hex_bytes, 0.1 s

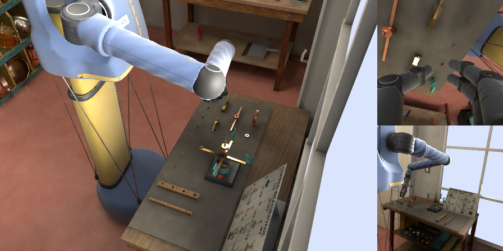R 95 1265 1435, -8 98 18, -100 -8 -2, 27, tips 0 -26 177, 15 24 178, -15 24 178. Base. Camera 1413, -2 72 70, 100 3 0

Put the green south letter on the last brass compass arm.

6EF7F88A482E7CD8C4D1E800800800800800800800800800800800800
